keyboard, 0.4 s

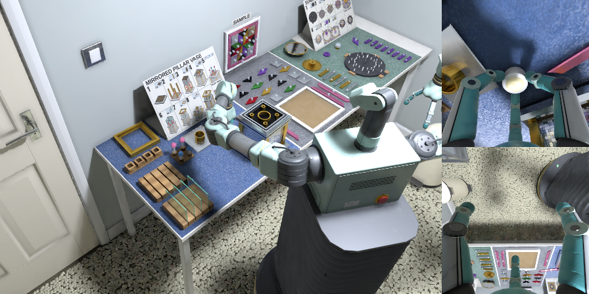R 830 1074 1206, 0 100 0, -98 0 -21, 142, tips 0 -82 147, 71 41 147, -71 41 147. L 30 1329 1357, 0 100 0, 70 0 71, 40, tips 0 28 146, 25 -14 146, -24 -14 147. Base. Camera 1329, 0 73 68, 100 -1 0

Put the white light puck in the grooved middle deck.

L> d1 r32 x16 thumb 0 -5 -2 index -6 3 -3 middle 7 4 -4
